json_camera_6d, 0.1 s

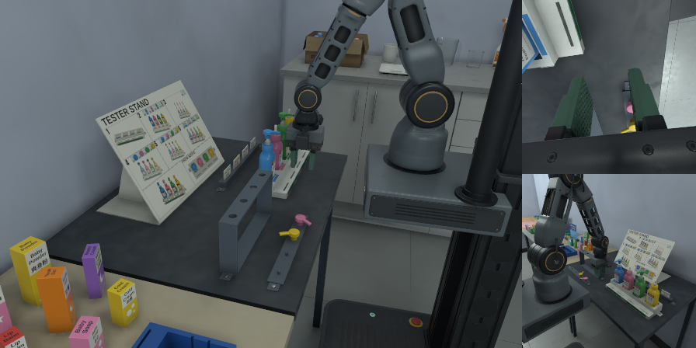R 115 -32 1195, -2 90 44, 96 14 -23, 38. Base. Camera 609, 2 -90 -44
{"arm": {"position": [0.115, -0.032, 1.195], "rotation": [0.265, -0.419, 0.869, 0.964, 0.137, -0.228], "gripper": 0.038}, "base": [0.000, 0.000, 0.000]}

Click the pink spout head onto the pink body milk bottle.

{"arm": {"position": [0.113, 0.011, 1.161], "rotation": [-0.064, -0.433, 0.899, 0.998, -0.007, 0.067], "gripper": 0.038}, "base": [0.000, 0.000, 0.000]}
